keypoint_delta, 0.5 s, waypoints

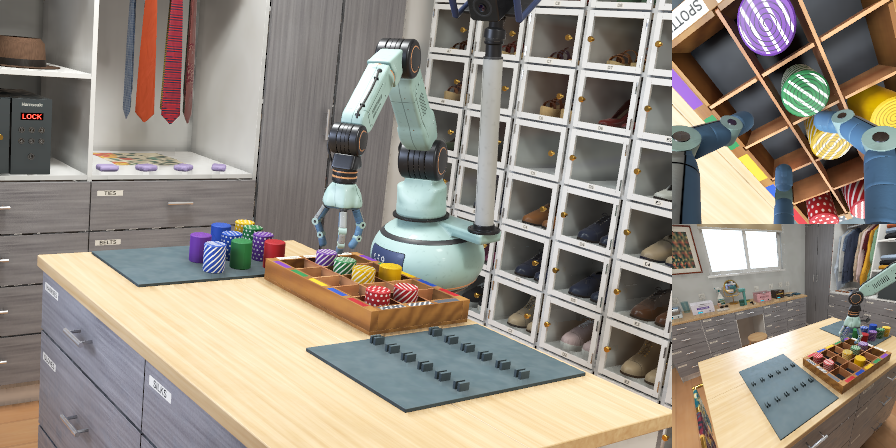R 53 476 2060, 1 100 0, 90 -1 -43, 63, tips 0 -40 146, 34 20 147, -34 20 146. Base. Camera 601, 2 20 98, 100 -10 0

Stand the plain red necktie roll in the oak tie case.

R369501637499499500499500500t500500500i500500500m500501500 B500500500
